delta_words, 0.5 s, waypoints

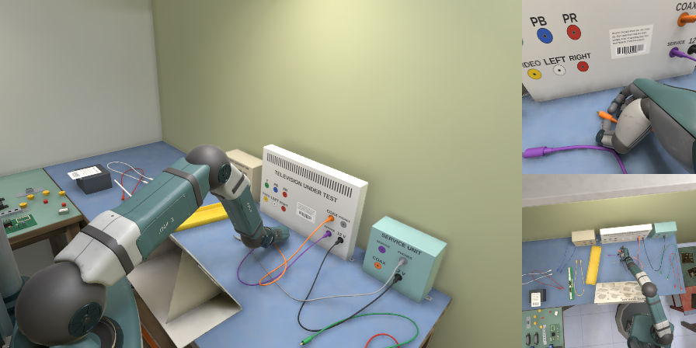R 78 722 993, -18 69 70, 97 0 25, 7, tips 17 31 106, 18 62 107, 6 43 73. Base. Camera 720, 2 43 90, 100 -5 0

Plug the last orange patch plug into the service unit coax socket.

R left 4 tipaway 0 close 5t500504501i500498500m500500502 B500500500
